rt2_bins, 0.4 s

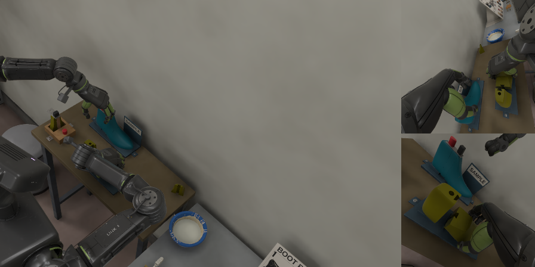R 406 116 44, 2 -5 -100, 98 19 1, 61, tips 15 8 124, 21 83 125, 4 84 125, -12 80 121, -28 80 109. L 441 239 192, 0 -1 -100, -71 71 0, 50, tips 15 -14 124, 24 -79 125, 6 -80 125, -10 -40 66, -22 -39 60. Camera -80 -638 1419, 50 39 -77, 76 -63 17

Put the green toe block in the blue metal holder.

0 129 128 121 130 129 127 134 128 127 128 128 128 128 128 128 128 128 128 128 128 128 128 128 128 128 128 128 128 121 128 128 128 128 128 128 128 128 128 128 128 128 128 128 128
